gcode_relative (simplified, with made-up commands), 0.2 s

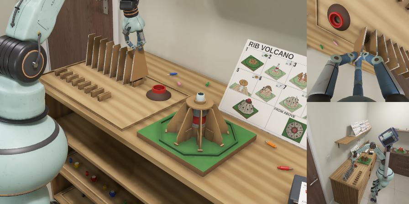R 558 128 985, 22 -3 -98, 2 100 -3, 0, tips 0 -8 145, 3 5 145, -6 5 144. Base. Camera -461 -985 1567, 62 62 -49, 71 -70 3

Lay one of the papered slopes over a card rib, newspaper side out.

G91 G1 X-2.5 Y-37.6 Z11.0 A0.7 B-0.6 C-7.7 S49.8
M100 (thumb) 0.0 -0.4 1.4
